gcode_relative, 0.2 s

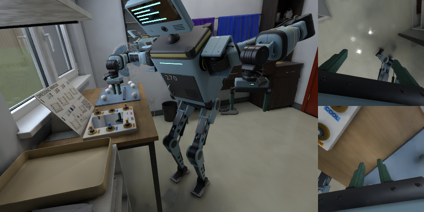R 311 -425 111, 0 -1 -100, 39 -92 1, 30. L 237 460 171, -1 0 -100, 41 -91 -1, 110. Base. Camera 927 646 474, -64 -66 -39, -69 72 -9

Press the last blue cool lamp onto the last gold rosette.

T1 G91 G1 X-31.8 Y-36.6 Z0.7 A-0.3 B0.4 C-0.5 S30.4
